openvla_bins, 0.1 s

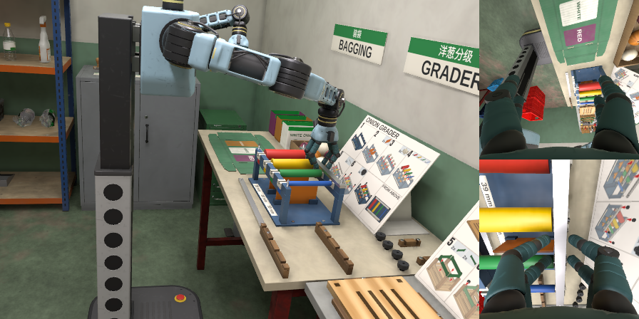R 268 12 1420, -9 93 35, 97 0 24, 25, tips 19 -20 131, 19 21 131, -19 21 131, -19 -20 131. L -14 -363 1711, -9 99 -5, 100 9 3, 112, tips 19 66 131, 19 -66 131, -19 -66 131, -19 66 131. Base. Camera 620, 10 -93 -35

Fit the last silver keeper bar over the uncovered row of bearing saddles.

128 128 128 128 128 128 67 128 128 128 128 127 128 128 128 128 128 128 128 128 128 128 128 128 128 255 128 128 128 128 128 128 128 128 128 128 128 128 128 128 128
